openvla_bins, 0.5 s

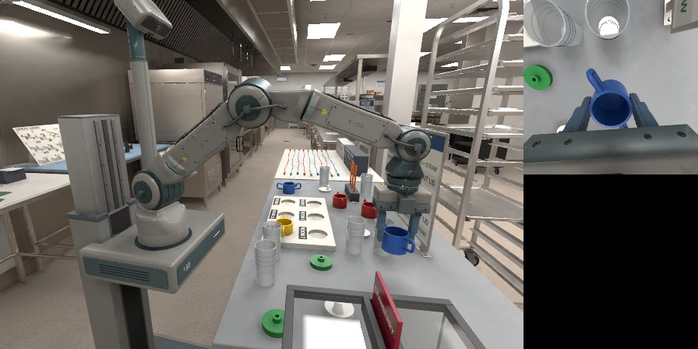R 320 149 639, 1 96 27, 98 4 -18, 57. Base. Camera 422, 0 -97 -26

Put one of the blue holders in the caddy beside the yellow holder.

88 86 179 129 145 133 123 128 128 128
